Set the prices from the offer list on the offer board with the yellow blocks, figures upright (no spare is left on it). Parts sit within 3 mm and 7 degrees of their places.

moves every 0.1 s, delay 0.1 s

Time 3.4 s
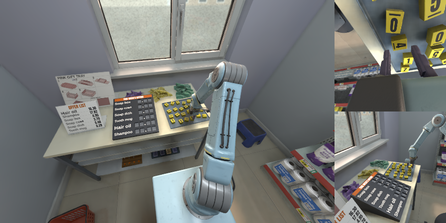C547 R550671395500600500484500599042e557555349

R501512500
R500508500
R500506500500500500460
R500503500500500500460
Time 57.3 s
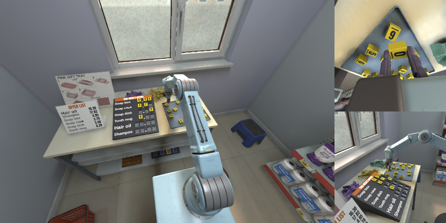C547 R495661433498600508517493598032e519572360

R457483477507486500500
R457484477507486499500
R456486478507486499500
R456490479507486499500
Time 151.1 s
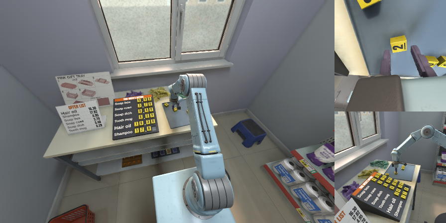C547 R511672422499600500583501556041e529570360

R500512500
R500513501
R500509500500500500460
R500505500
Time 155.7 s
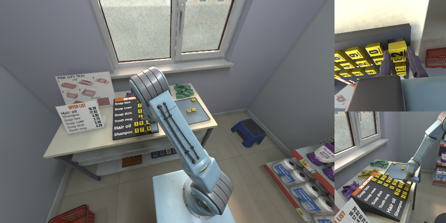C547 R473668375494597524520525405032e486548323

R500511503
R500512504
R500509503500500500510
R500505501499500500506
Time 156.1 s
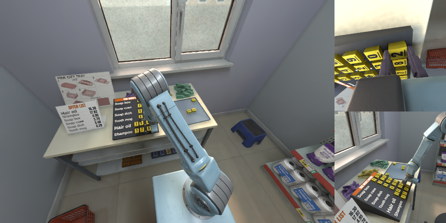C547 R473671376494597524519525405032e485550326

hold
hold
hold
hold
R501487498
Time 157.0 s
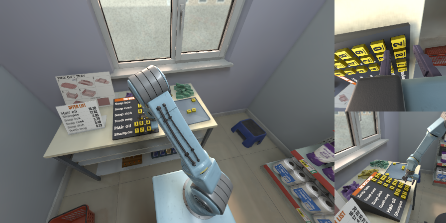C547 R475658376495598518520518404058e487544318

R530465508490501497500e520486498
R537472511491501497500
R539478512492500498500
R534485510494500499500
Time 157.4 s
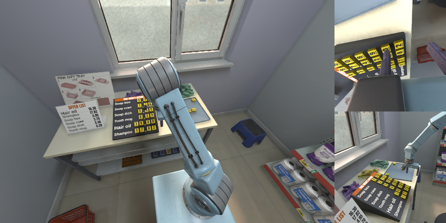C547 R490646380499600504520505402072e496538319

R527490508495500499500
R515495505
hold
hold
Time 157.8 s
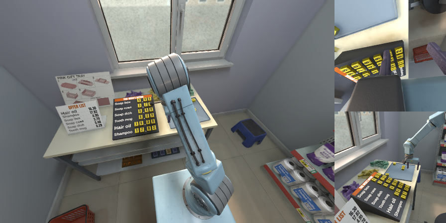C547 R497643382500600500520500402072e500538321

hold
hold
hold
hold
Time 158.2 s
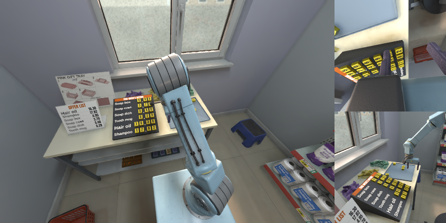C547 R497643382500600500520500402072e499538321

hold
hold
hold
hold
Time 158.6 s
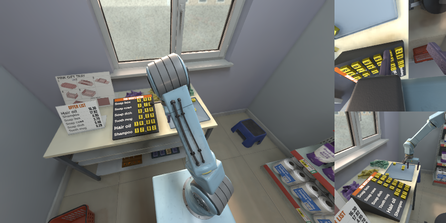C547 R497643382500600500520500402072e499538321

done
